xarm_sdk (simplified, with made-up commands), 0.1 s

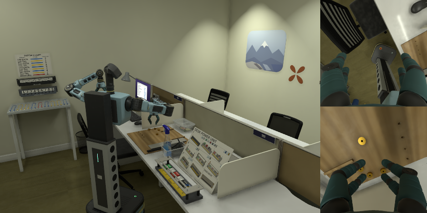R 475 -148 866, -1 6 -100, -46 88 6, 33, tips 19 -25 131, 19 25 131, -19 25 131, -19 -25 131. L 310 322 1126, 0 1 -100, 34 -94 0, 112, tips 19 66 131, 19 -66 131, -19 -66 131, -19 66 131. Base. Camera -1422 -1220 1672, 85 45 -28, 46 -89 -2
right.set_servo_cartesian([474.8, -148.4, 866.0, 176.4, 1.1, -152.4])
right.set_gripper_position(252)
right.move_thumb(18.6, -24.7, 131.1)
right.move_index(18.6, 24.6, 131.0)
right.move_middle(-18.6, 25.0, 131.2)
right.move_ring(-18.6, -24.9, 130.8)
left.set_servo_cartesian([309.9, 322.4, 1126.4, -179.7, -0.2, 20.0])
left.set_gripper_position(850)
left.move_thumb(18.6, 66.1, 131.0)
left.move_index(18.6, -66.1, 131.0)
left.move_middle(-18.6, -66.1, 131.0)
left.move_ring(-18.6, 66.1, 131.0)
base.move(0.0, 0.0, 0.0)

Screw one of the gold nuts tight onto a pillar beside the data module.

right.set_servo_cartesian([474.6, -148.7, 866.1, 176.4, 1.1, -152.4])
right.set_gripper_position(254)
right.move_thumb(18.6, -24.8, 131.2)
right.move_index(18.6, 24.9, 131.0)
right.move_middle(-18.6, 25.5, 131.2)
right.move_ring(-18.6, -25.5, 130.9)
left.set_servo_cartesian([309.6, 322.2, 1126.5, -179.8, -0.2, 20.0])
base.move(5.8, -5.6, 2.4)
